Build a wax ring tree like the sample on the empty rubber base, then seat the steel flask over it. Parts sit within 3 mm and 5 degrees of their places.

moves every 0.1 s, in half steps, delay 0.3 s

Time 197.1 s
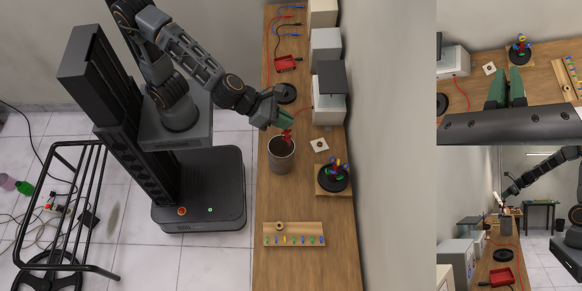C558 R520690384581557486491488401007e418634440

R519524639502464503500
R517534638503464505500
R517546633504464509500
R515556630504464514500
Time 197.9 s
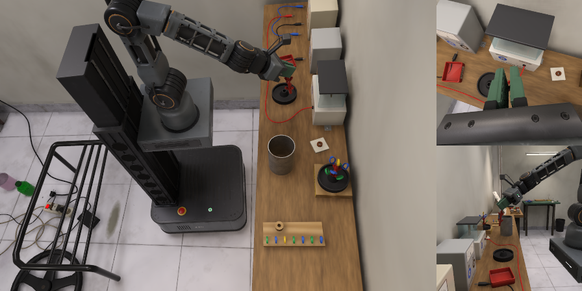C558 R527704441573563525539492408007e417634439

R504562545501488516500
R502542521501494509500
R499520506
R500508500
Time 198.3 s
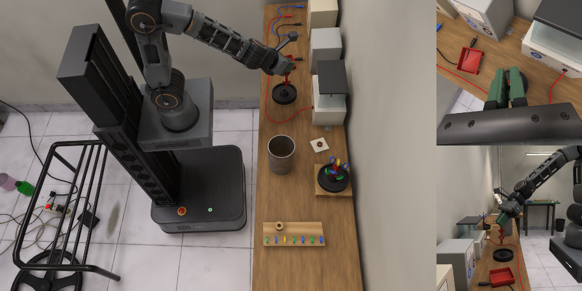C558 R529719457559572536553499415007e430634438

hold
hold
R496508498
R495516496
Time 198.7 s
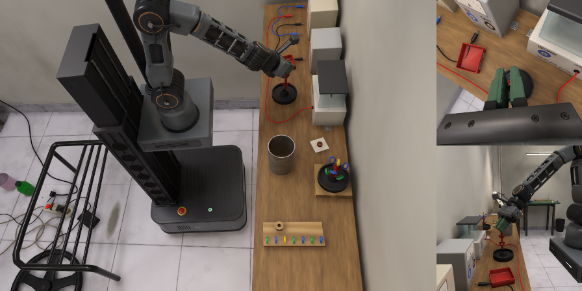C558 R529722458558572537554500416007e433635438

R495516496
R499512498
R500510500
R500510500
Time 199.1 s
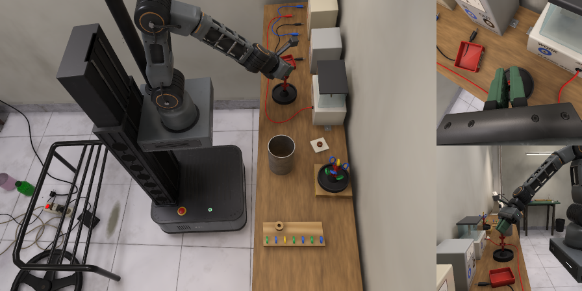C558 R528724457558572537554500416007e434635438

R500514500
R500516500
R500520500
R498520501
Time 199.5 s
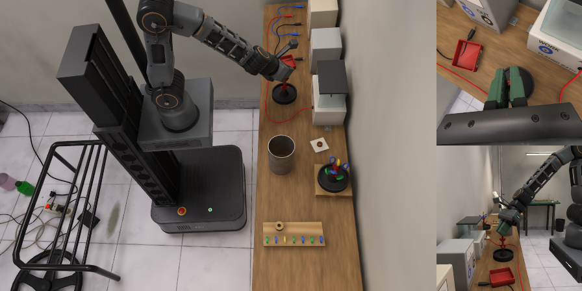C558 R528726457558572537554500416007e435635438

R500514500
hold
R500506500
hold
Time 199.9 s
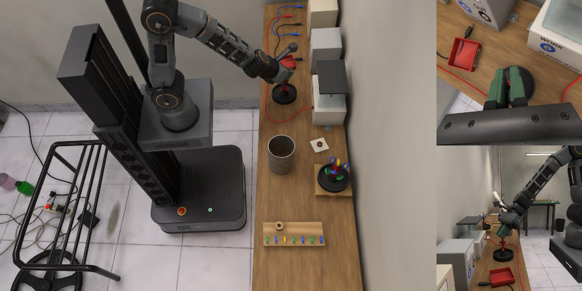C558 R528729457559572537554500416008e438636438

R500502500500500500521
hold
hold
hold
hold
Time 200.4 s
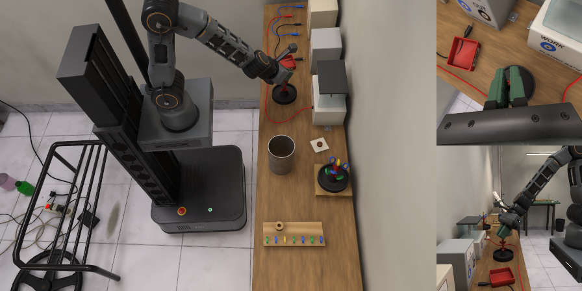C558 R528730457559572537554500416007e438636438

R500500500
hold
hold
hold
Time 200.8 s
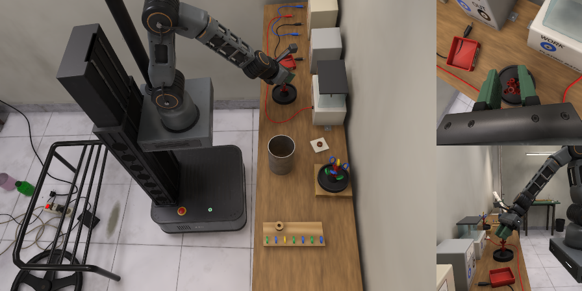C558 R528730457558572537554500416029e438636438

hold
R489488495
R480472484500502500500
R476456456499510496500
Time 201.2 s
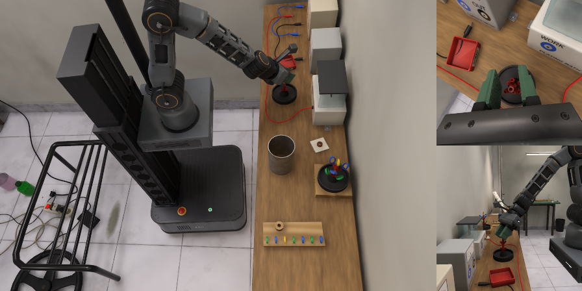C558 R528730457558572537554500416029e438636438

R478448428499518491500
R485446399499524488500
R493452377501530490500
R498460364500532493500
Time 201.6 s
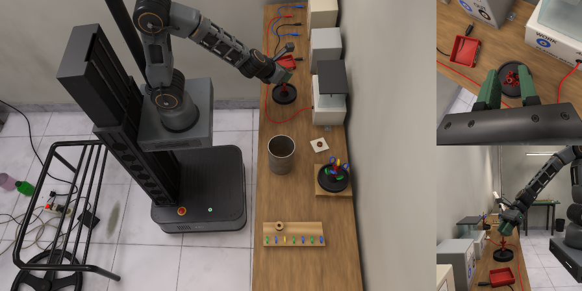C558 R525725453560572535551499414029e431634438

R502468359499530496500
R502478359500528500500
R505486360502526503500
R505492360503522505500
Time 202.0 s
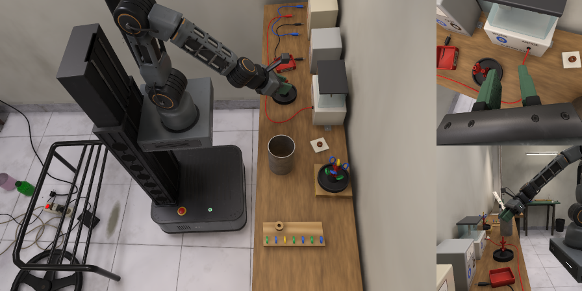C558 R522715429571567523533496406029e421634438

R504498358503518508500
R504504358504516509500
R505510360504514509500
R505518360502512511500
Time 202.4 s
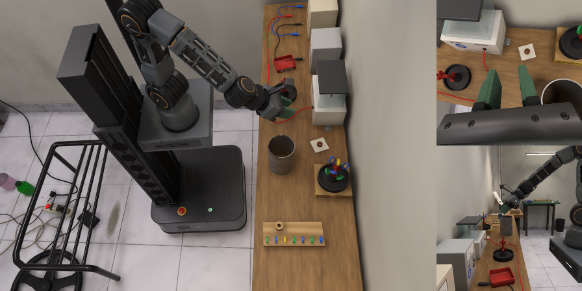C558 R523711400573568511516498401029e426634434

R506524361502508511500
R507530363502508511500
R507536363502508511500
R506542366499506510500
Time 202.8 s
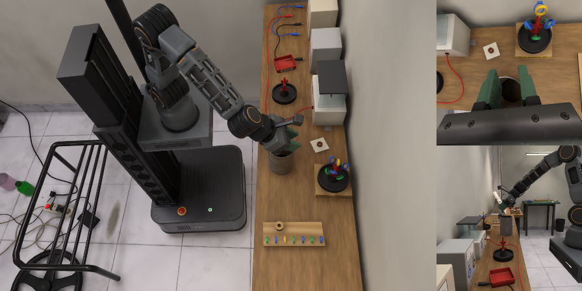C558 R524713367568573505506502400029e440639416

R508548367498506508500
R510558371497506507500
R511564377496506505500
R512568396494506502500
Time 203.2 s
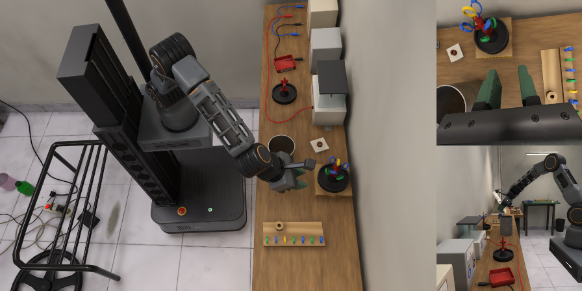C558 R525721339562578503501503400029e449651398

R513566419
R514554452
R513540479
R508520497
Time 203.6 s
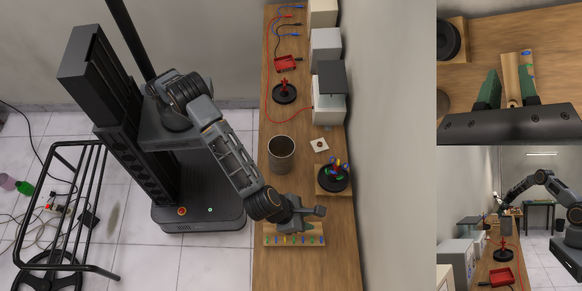C558 R527732317560580500498501400029e454665385

R503508501
R502502499500502500500
hold
hold
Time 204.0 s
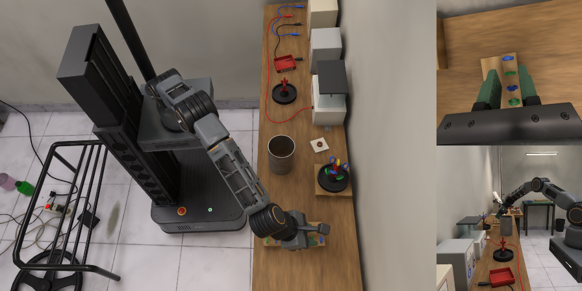C558 R529740311560580498497500400029e457674380

R506510501
R511520502499500498500
R516526502
R516524502
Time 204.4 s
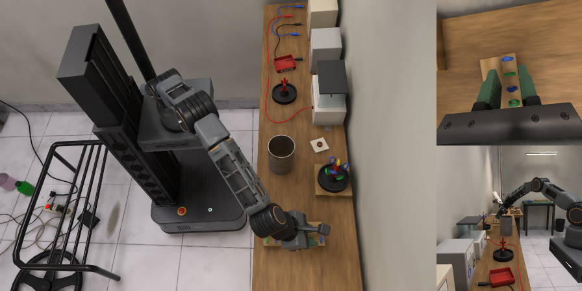C558 R529740311560580498496500400029e457675379

R514518500
R510514501
hold
hold
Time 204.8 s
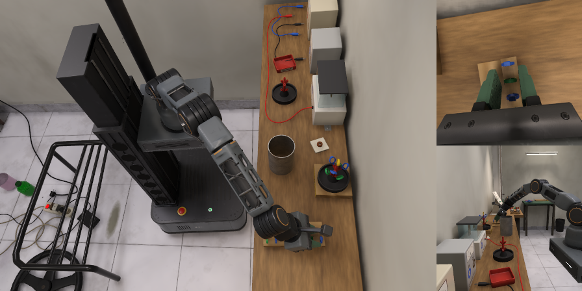C558 R533745311561580498496500400029e459678379

hold
R500500500500500500491
hold
hold
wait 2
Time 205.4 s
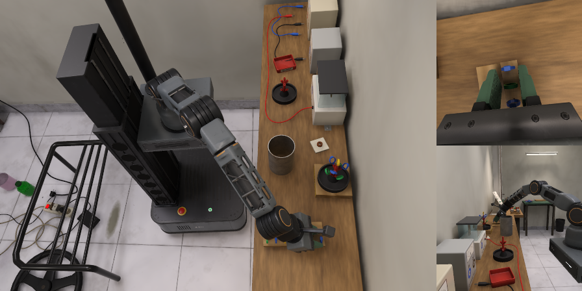C558 R533747311561579498496500400029e460679378

hold
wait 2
R500492500
R500480500
R499464503
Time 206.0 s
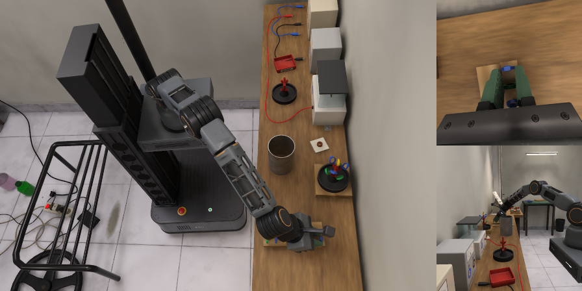C558 R533747311561579498496500400020e460679378

R501452512499498498500
R501440540500494500500
R500430572502492503500
R499428599502488506500
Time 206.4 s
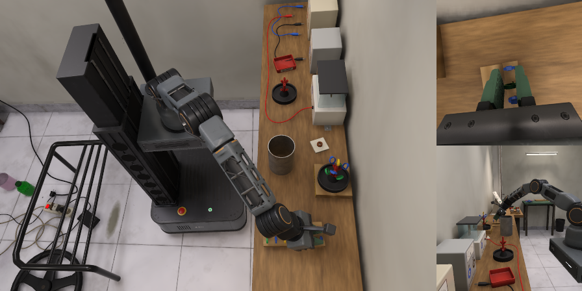C558 R533740312561579498497500400020e459675380

R498434612501484509500
R498440619499480510500
R497444622497478509500
R497448625495476511500
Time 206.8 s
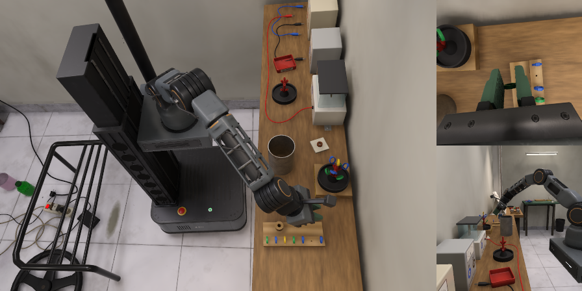C558 R533727327559581502503500400020e456663389

R497452625491474511500
R497454625489472509500
R495456626488470511500
R496458628487468509500
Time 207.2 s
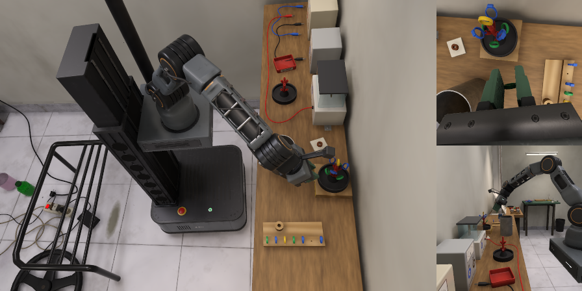C558 R532716353552585508519497402020e452648404

R496462628484466508500
R497466629483464507500
R497468629483462507500
R497472629483460504500
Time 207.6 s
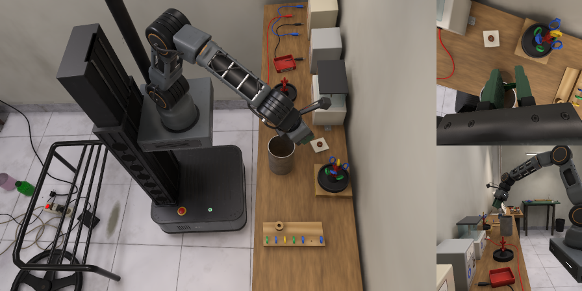C558 R531706383544589509542488410020e442638423

R499476631483458504500
R497480632483456504500
R498486634483456504500
R495494633483456504500
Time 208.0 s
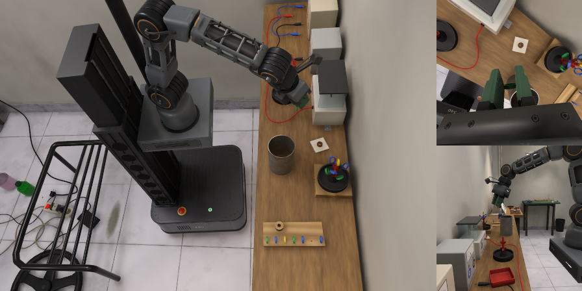C558 R530700410539592509566479428020e434635433

R498500634483454504500
R497514632484454506500
R496528630486456507500
R494550620488460511500
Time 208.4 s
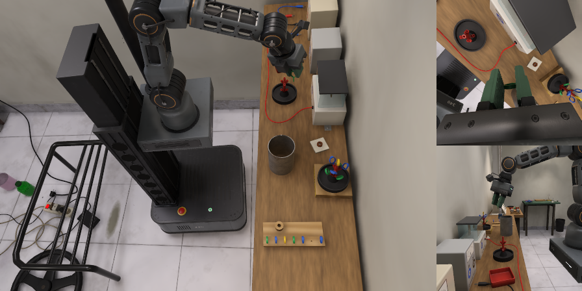C558 R529698434534594508583474451020e431634437

R492572607488466518500
R491600576488474525500
R488616544487482528500
R488616511487492528500
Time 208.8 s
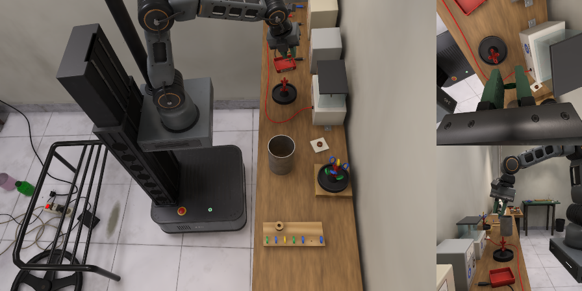C558 R528708462523597506596478483020e438636442

R492602491491498526500
R494572484495502518500
R496544486498502508500
R497520492
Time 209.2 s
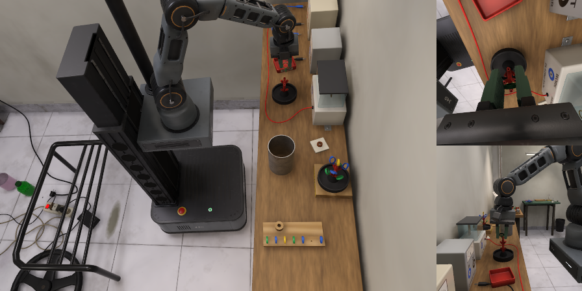C558 R526729467506600499600494492020e450640446

hold
R500500500500500500500
R500498500
R500500500
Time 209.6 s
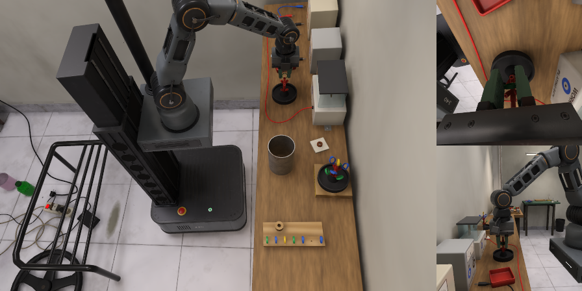C558 R525737465500600498600500491020e457643447

R499506503
R499512506
R501514504499502498500
R498512501
R499508498
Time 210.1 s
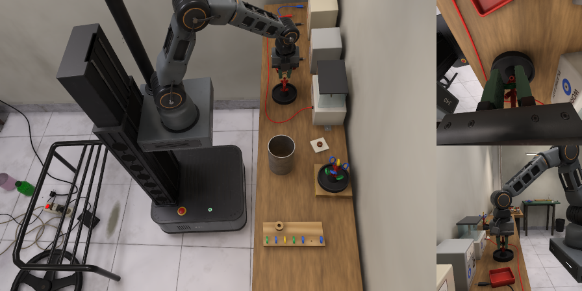C558 R525738465500600498600500491020e457643448

R499506498
R501506497
R499504496
R499504496
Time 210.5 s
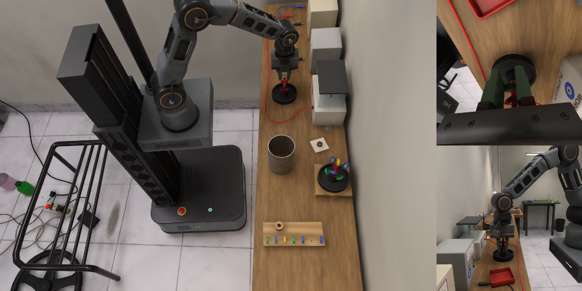C558 R525740465500600497600499491020e458644448

R498506494
R498508494
R500508493
hold
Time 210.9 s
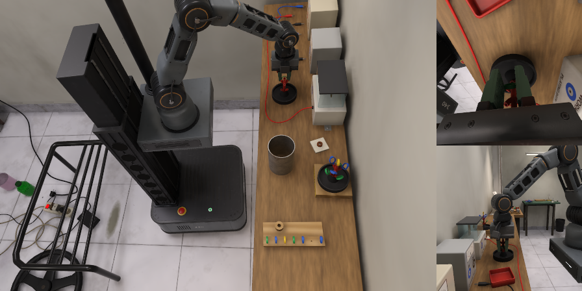C558 R525741465500600497600500491020e458644448

hold
hold
R500500500500500500509
hold
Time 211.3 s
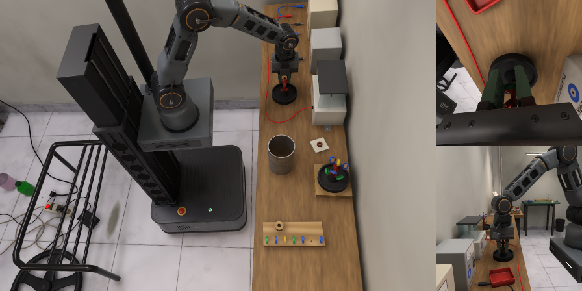C558 R525743464500600497600500491020e459644448

hold
hold
hold
hold
R500484500
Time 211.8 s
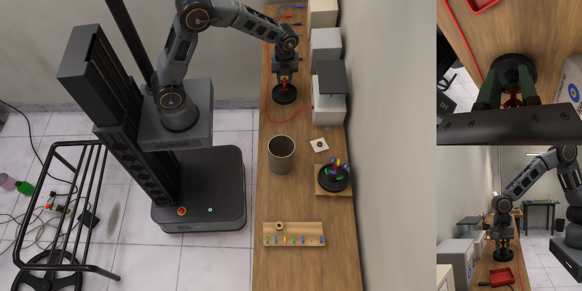C558 R525743464500600497600500491029e459644448

R500464500502500499500
R501436490503502491500
R498416475504508485500
R494412444508518483500
R490422413509528484500
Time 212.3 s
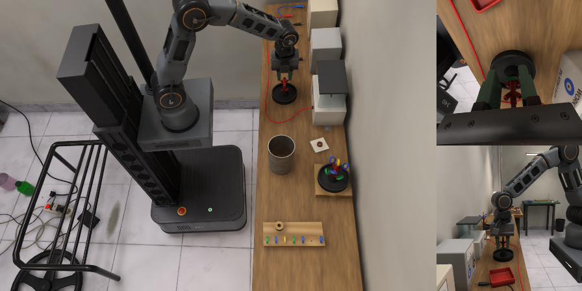C558 R525738463501600498600499490029e457643447

R487440391510534486500
R485454380512540489500
R484468376513544491500
R485476373513546491500
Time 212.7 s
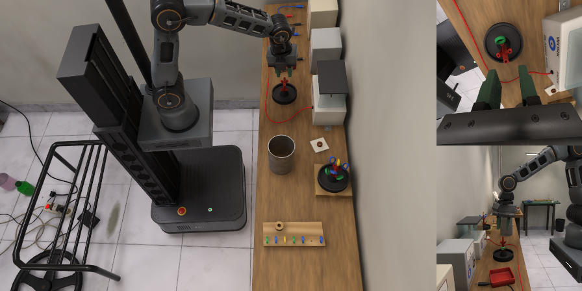C558 R524721450513599502596488475029e443637441

R484484371514546493500
R484488371514548493500
R485492370515548490500
R487496369515546490500
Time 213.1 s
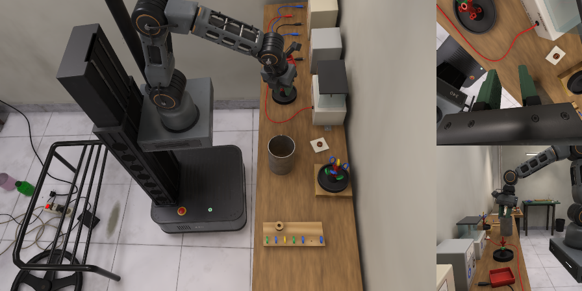C558 R520713420523597508580486442029e432635435

R486500367515546490500
R488504366516544487500
R487506369514542486500
R489510368512540485500
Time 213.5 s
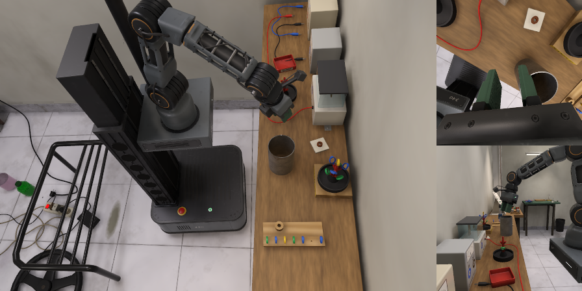C558 R517712393533594510555489417029e434635430

R490514367510538486500
R490516367509534484500
R490522367507532486500
R490526367504530485500
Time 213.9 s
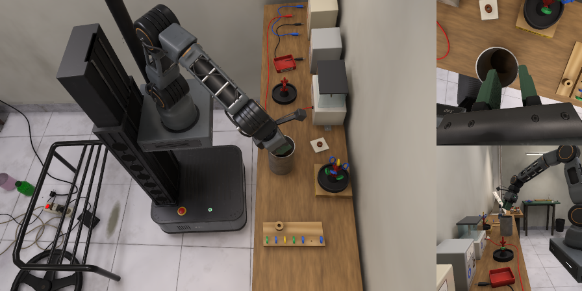C558 R514713366545589508528494404029e438638419

R494534369504526485500
R498542371503522486500
R501554376501518490500
R506566387500514493500
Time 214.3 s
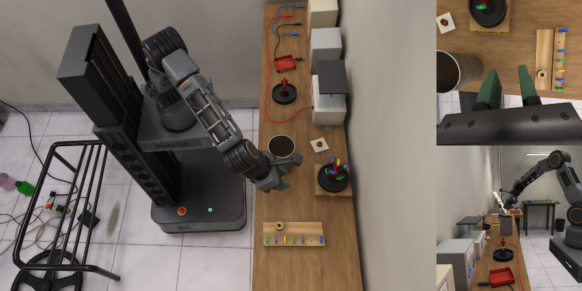C558 R512718338555583501507497400029e442645403

R513578415502510496500
R520584443503506498500
R518568473503502501500
R513548491
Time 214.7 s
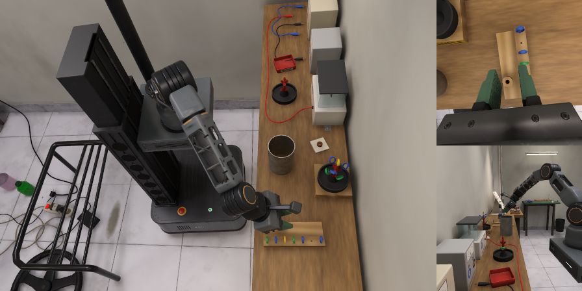C558 R513728317560580497497498400029e446655390

R509524499
hold
hold
hold
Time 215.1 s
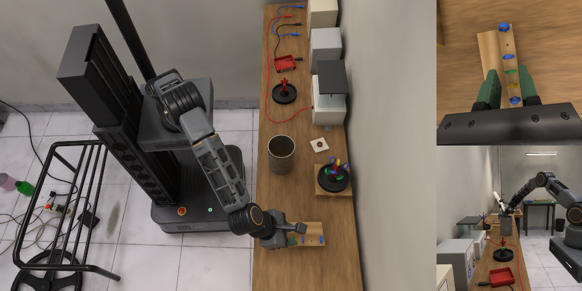C558 R516740312560580497496500400029e450666381

R507510500502500499500
R514520500501500497500
R517526501
R517524501
R514518500
